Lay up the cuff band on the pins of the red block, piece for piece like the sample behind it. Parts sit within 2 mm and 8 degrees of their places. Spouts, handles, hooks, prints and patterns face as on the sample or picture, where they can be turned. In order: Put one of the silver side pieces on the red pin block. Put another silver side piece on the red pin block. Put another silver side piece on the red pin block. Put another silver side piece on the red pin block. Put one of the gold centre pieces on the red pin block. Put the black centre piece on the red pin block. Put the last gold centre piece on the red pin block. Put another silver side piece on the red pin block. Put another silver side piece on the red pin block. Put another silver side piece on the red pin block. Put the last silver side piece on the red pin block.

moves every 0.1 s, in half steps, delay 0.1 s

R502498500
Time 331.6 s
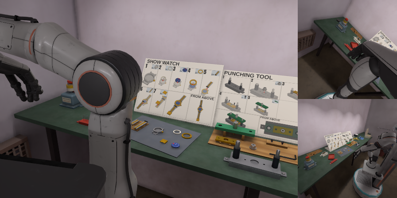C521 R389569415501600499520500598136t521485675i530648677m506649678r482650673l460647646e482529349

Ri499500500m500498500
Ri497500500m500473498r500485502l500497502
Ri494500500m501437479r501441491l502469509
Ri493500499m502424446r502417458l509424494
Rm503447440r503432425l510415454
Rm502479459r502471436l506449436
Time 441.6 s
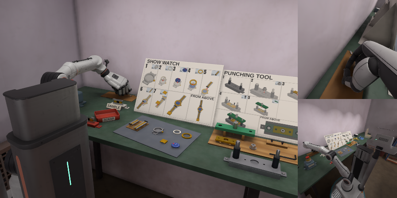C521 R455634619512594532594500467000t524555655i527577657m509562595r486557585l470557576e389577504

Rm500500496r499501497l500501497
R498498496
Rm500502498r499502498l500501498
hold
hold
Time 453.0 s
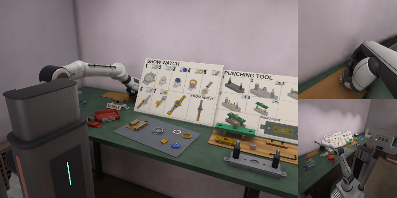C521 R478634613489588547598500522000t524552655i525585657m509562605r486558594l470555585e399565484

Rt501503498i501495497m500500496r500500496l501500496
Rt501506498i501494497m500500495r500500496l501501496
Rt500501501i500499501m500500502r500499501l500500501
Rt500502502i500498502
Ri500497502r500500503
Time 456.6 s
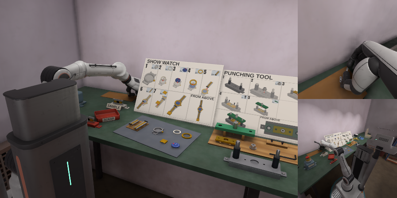C521 R478634613489589544597500524008t524545654i525588657m509562605r486557594l470555585e400566485

Rt500503500i500497500
Rt500505500i500495500
Ri501495500
Rt500503500i501495500
Rt500502500i501494500
Rt500499500i500499499
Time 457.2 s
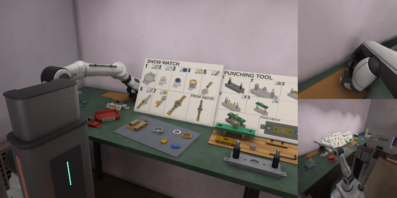C521 R478634613489589544597500524001t524550655i526583657m509562605r486557594l470555585e400566485

R498500498t500501498i500497497m500500498r500501498l500500499
Rt501504497i501496496m500499495r500500496l501500496
Rt501505497i501495497r500500496
Rt501507498i501495498m500500495r500500496l501501496
Rm500500495r500500496l501501496
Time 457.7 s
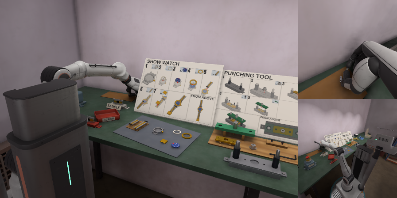C521 R478634613489589544597500524001t525549654i526582656m509561601r486557590l470555581e400566485

Rm500500496r500500496
Rm500500496r499501496l500501497
Rm500500496r499501496l500501497
R496490496500502500500m500500496r500501496l500501497
R492482492500506500500m500501496r500501497l500501497
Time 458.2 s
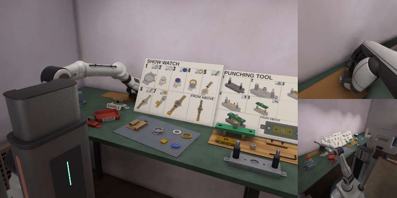C521 R478634613489589544597500524001t525549655i526582657m509561594r486557584l470557576e400566485

R485478487500516500500
R481484481500528500500t500506497m500502498r499502498l500501498
R479490479500534500500
R479494479500536500500
R477500479498538500500r500502499
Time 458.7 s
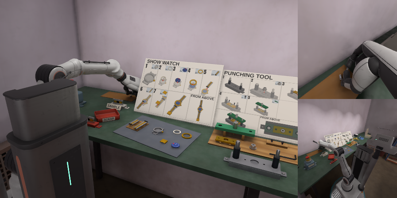C521 R475631610496589546600500509002t525549655i526582657m509563590r486559580l469559573e395563483

R477502479498540500500
R477506479498538500500
R479510481498534500500
R483514485498526500500
R489516489498518500500
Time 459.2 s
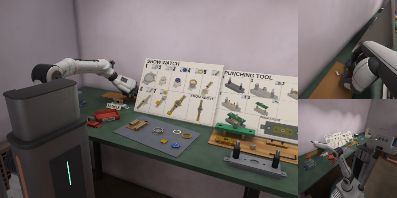C521 R470631604513589544596500472002t524549655i526582657m509564589r486561580l469559572e391563485

R496514494
R498508498
hold
Rt501505498i500496499
R500500498t500502499i500499499
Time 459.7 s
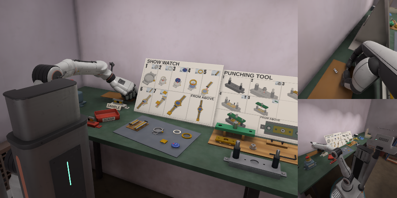C521 R469634603516589543593500464002t524549655i526582657m509564589r486561580l469559572e390564487

Rt500499500i500501500
Rt500498500
Rt500497500i500502500
Rt500496500i499505500m500499506r500500504l501498505
Rm500498510r500499506l500498504
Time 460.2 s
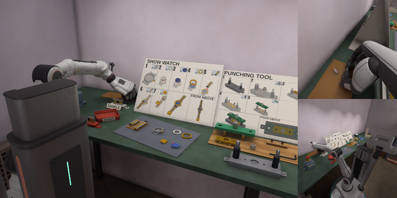C521 R469634603516589542593500464005t524548655i526584657m509564589r486561580l469559572e390564487

Rm500498511r500495507l501498508
Rm500500508r500497507l500499505
Rm500500503r499501505l500500503
Rm500500503r500501505l500500502
Rm500500503l501500502
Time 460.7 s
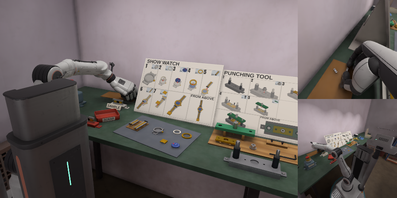C521 R469634603516589542593500464009t524545655i525588657m509561602r486558590l469556581e390564487

Rl501500502
Rr500499501l501500502
hold
Rl500499502
R498496498
R498494498
hold
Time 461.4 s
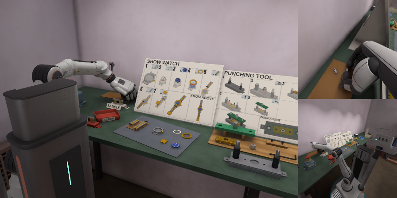C521 R469634603516589542593500464009t524545655i525588657m509561605r486557594l469555585e390564487

R500494500
R500494500
R500494498
R498494498
R498494498
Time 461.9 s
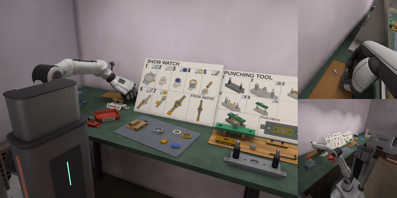C521 R469633603516589542593500464009t524545655i525588657m509561605r486557594l469555585e390564487

R498494500
R500494500
R500494498
R500494498
R498494498
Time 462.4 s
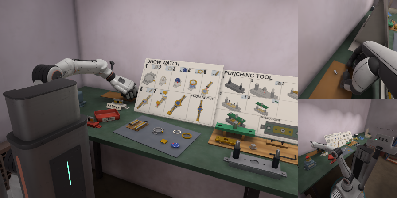C521 R469632603516589542593500464009t524545655i525588657m509561605r486557594l469555585e390564487

R498494498
R500494500
R500494500
R500494498
R498494498
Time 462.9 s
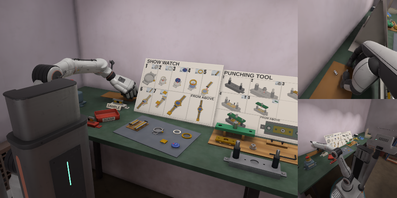C521 R469631603516589542593500464009t524545655i525588657m509561605r486557594l469555585e390564487

R498494498
R498494500
hold
R500496498
R500494498496490498500
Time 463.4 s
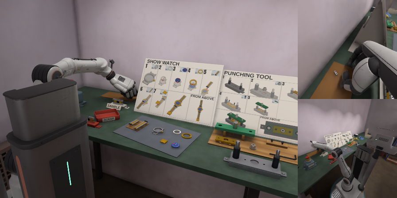C521 R469630603516589542593500464009t524545655i525588657m509561605r486557594l469555585e390564487

R500492498494478496500t500503500i500497500
R502492500492470494500t500505500i500495500
R502494500490466495500t500501499i500499499l501500500
R502494498490464495500t500502499i500497498m500501499r500500498l501501498
R502492498490464495500t500498500i500499500m500501501r500500501l501500500
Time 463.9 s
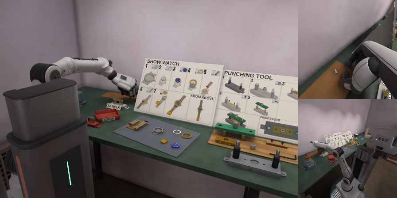C521 R469629603510592538599495487004t524548654i525586656m509561605r486557594l470555585e390562483

R502494498490464495500t500501500i500497500m499500500r500501500l500500499
R504494498490464495500t501503499i501496499m500500496r500501497l500500497
R504494498490464495500t500502500i500499500m500500501r500500501l500500501
R502494498490464495500i500499500m500500502r500500501l500500501
R502496498490464495500t500500501i500501501r500500502l500500502
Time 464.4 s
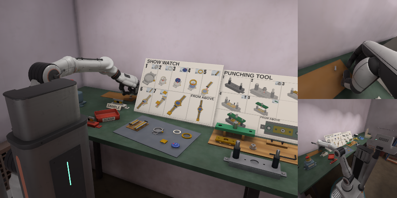C521 R470628603502595530597491523001t525550654i526583656m509561604r486557593l470555584e391560479

R504496498490464495500
R504498498490464495500
R502498498490464497500
R502498498490464497500
R502500498490462495500
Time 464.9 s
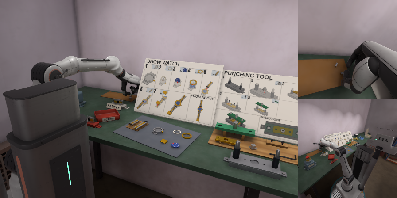C521 R471628602498598521585491552001t525550655i526583657m509561605r486557594l469556584e394561478

R502502500490462495500
R500502500490464495500
R500500500490466495500
R500502500490464497500
R498502500490464497500
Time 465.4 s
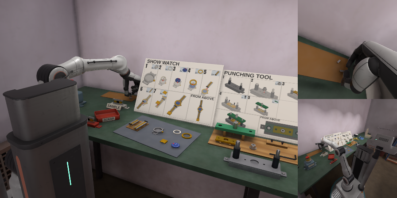C521 R471629601498600508559495580001t525550655i526583657m509561605r486557594l469556584e399563480

R498502500490466495500
R498502500492472496500
R500504498494480498500
R500504498498490500500
hold
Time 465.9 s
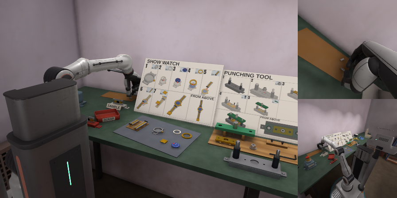C521 R471630601500600500536500593001t525550655i526583657m509561605r486557594l469556584e403567484

R498502498500500500500
R498502498
hold
hold
R494504504500506500500
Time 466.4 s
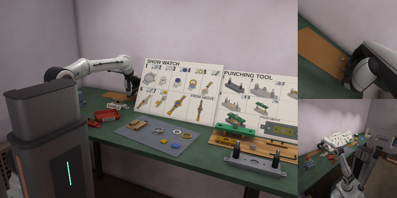C521 R471631601500600500536500593001t525550655i526583657m509561605r486557594l469556584e404567484

R488508509500510500500t500503500i500497500
R488512507500510500500t500502499i500498499
R492512502500508500500t500504498i500496498m500500497r500500497l501500497
R496508500t500499500i500499500m500501500r500499500l501500500
R498502500t500501500i500498500m500500499r500500499l501500500
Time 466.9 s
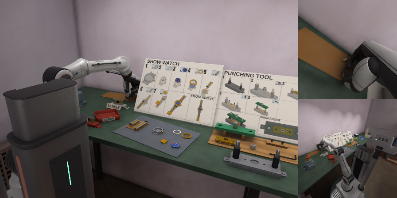C521 R470633603500600500542500591000t525552654i526581656m509561604r486557593l470556584e402566485

Rt500503499i500496498m500500496r500501497l500501497
Rt500504501i500497500m500500502r500500501l500500501
Ri500497501
Rt500503501i500497501
Rt500499500i500501500
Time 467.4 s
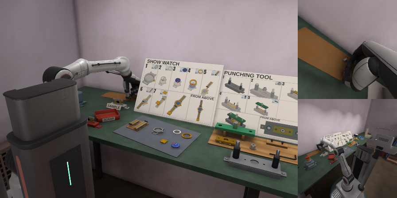C521 R470634603500600500543500590000t525555655i526577657m509561605r486557593l470555584e402566485

Rt500501499i500499499m500500499r500500499l500500499
Rt501504498i501496498m500500496r500500496l500501497
Rt501506497i501494497m500499495l501501496
Ri501495498m500500495r500500496l501501496
Rm500500495r500500496l501501496
Rm500500495r499500496
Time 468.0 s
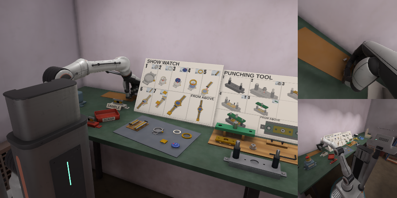C521 R470634603500600500543500590000t525556654i527576656m509561600r486557589l470556580e402566485

Rm500500496r499501496l500501497
R500498498m500500496r500501496l500501497
R498484498m500500496r500501496l500501497
R498464496m500501496r500501496l500501497
R491436486i500496498m500501497r499501497l500501497
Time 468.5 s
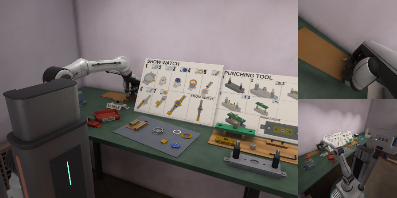C521 R470633603500600500543500590000t525558653i527575655m509561593r486558583l469558575e402566485

R484420473m500502498r499502498
R471426448500502500500m500502498
R460446426500504500500r500502499
R451468411500504500500r500502499
R448484405498504500500
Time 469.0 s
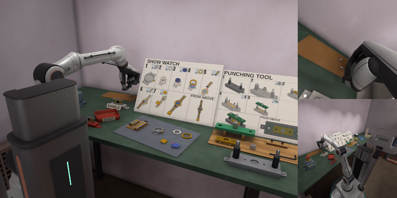C521 R464616592500600501544499590000t525558653i527575655m509564589r486560580l469559572e396560475

R448496405498504500500t500501500i500500501
R448500405498504500500t499500500m500499503r500499502l501499502
R446500403496504502500m500498505r500499504l501499503
R444498403496504502500m500499505r500499504l501499504
R446500405496506502500i500499499m500499504r500499503l500499503
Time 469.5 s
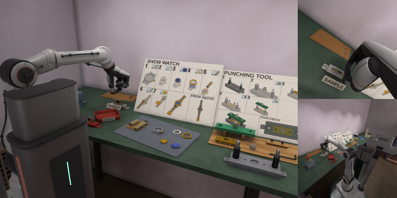C521 R452614569501600501547498588000t524557654i527575656m509563591r486560581l469559573e379551450

R446500403t500502500r500499502l501499502
R446500403498504500500m500500502
R446500405498506500500r500500501l501500501
R448500405
R449502407496504502500
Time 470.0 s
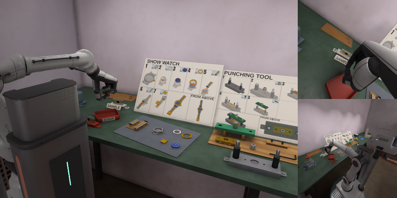C521 R436614541501600502552498585000t524557654i526576656m510562596r486559585l470557577e361554426

R449508409
R453514415494502502500
R462520428
R469524444
R478526461
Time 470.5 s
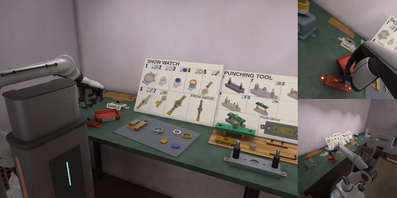C521 R423617518501600501554498584000t524557654i526576656m510562596r486559586l470557578e344565407

R489522479
R495514490
R498504498498500500500
hold
hold
